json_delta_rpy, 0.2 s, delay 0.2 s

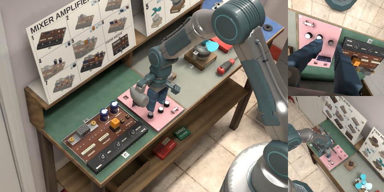R 533 -21 79, 0 10 -99, 5 99 10, 39. Base. Camera -42 876 1429, 36 -52 -77, -76 -64 8

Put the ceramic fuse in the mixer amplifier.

{"arm": {"position": {"x": -14.1, "y": -27.1, "z": -15.7}, "rotation": {"roll": 1.5, "pitch": -0.2, "yaw": 0.0}}}
